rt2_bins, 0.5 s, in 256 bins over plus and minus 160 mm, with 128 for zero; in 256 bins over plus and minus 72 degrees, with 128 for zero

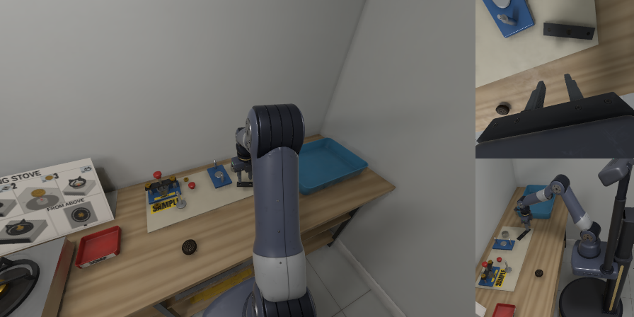R 524 -132 165, -1 -1 -100, -4 -100 1, 40. Base. Camera 19 120 759, 70 -30 -65, -39 -92 0

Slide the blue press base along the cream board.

0 210 165 108 128 128 127 161 128 128 128
